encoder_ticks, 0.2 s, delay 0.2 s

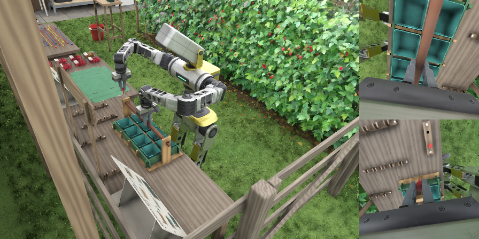R joints 113 77 -102 124 -80 97 -41, 339 -314 225, -1 -1 -100, -100 4 1, 14. L joints 103 18 -102 106 100 -79 -6, 371 15 170, 0 1 -100, 100 -4 0, 17. Torso joints 466. Base. Camera 993 1016 1105, -52 -60 -61, -78 63 4
3333,2924,891,3458,1141,3147,1583,14,3220,2251,885,3257,3184,1147,1976,17,466,0,0,2048

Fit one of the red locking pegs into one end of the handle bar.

3348,2830,872,3427,1164,3115,1638,0,3220,2252,886,3258,3185,1147,1976,0,466,0,0,2048
